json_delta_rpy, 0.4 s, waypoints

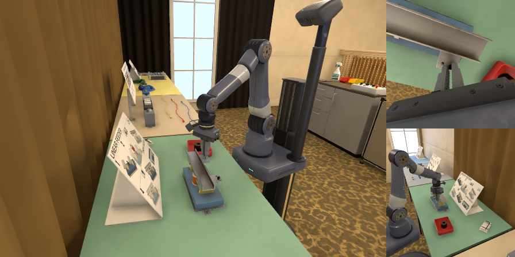R 432 49 120, 0 0 -100, 34 -94 0, 9. Base. Camera 900 779 586, -45 -81 -38, -88 48 2

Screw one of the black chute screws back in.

{"arm": {"position": {"x": 0.1, "y": -0.4, "z": 0.6}, "rotation": {"roll": -0.2, "pitch": -0.1, "yaw": 5.7}, "grip": 0.00}, "base": {"forward": 0.0, "left": 0.1, "turn_left": 0.0}}
